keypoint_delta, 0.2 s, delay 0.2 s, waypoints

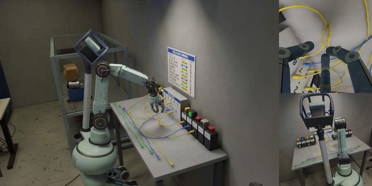R 87 790 1611, 17 97 18, -90 7 43, 20, tips 0 -34 147, 8 5 147, -9 5 147. Base. Camera 937, -3 37 93, 100 7 0

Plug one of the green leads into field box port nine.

R440509574497499514484499502i500500500m500500500 B501500500
